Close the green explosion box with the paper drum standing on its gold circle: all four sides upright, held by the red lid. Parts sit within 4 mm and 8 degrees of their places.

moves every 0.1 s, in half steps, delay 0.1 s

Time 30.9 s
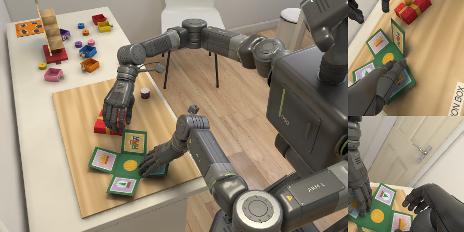C543 R459684435499597475469476408044t515517624i521576625m504577625r488577622l472579610e515655525 L500711415525597498595476480029t555396574i527357597m505347602r483355597l461379588e542652337

R461496480527526486500
R461498480527524486500 Lm500504505
R461500480529524484500 Lm500503504
R461504482529524484500 Lm500504505
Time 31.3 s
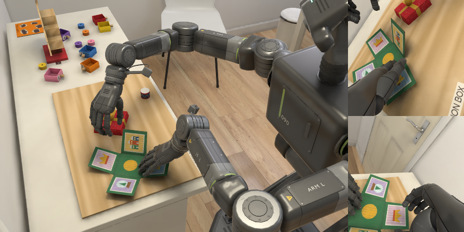C543 R451684433506599492453496412044t515517624i521576625m504577625r488577622l472579610e506652514 L500711415525597498595476480029t555396574i527357597m504347602r483355597l461379588e542652337

R461508480527526486500 Lm500503504
R461510480527524486500
R461514480527524486500 Lm500503503
R459518483527524484500 Lm500502502
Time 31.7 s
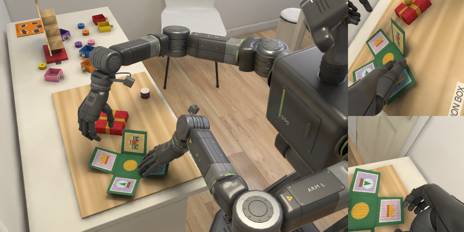C543 R443686430517598509440518422044t515517624i521576625m504577625r488577622l472579610e499649500 L500710415524597498595476480029t555396574i527357597m504347603r483355597l461379588e542652337

R459526483527524486500
R461532482527524486500 Lm500503503
R463538482527522486500
R473530488521518489500
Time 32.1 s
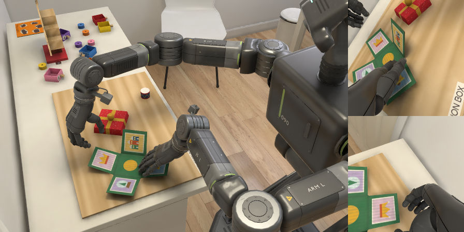C543 R436692427530593522431537438044t515517624i521576625m504577625r488577622l472579610e494647481 L500711415525597498595476480029t555396574i527357597m504347602r483355597l461379588e542652337

R488516493
hold
R502498502
hold
